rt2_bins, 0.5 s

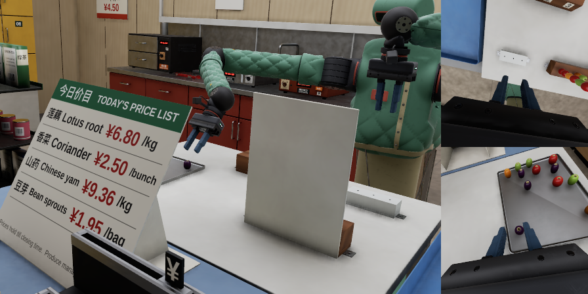R 780 -518 77, 70 -11 -71, -16 -99 0, 36. L 745 58 289, 0 0 -100, -16 -99 0, 28. Base. Camera 1923 208 476, -84 -46 -28, -49 87 5

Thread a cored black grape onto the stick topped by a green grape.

0 137 120 119 128 128 127 171 128 128 128 128 128 128 191 128 128 128
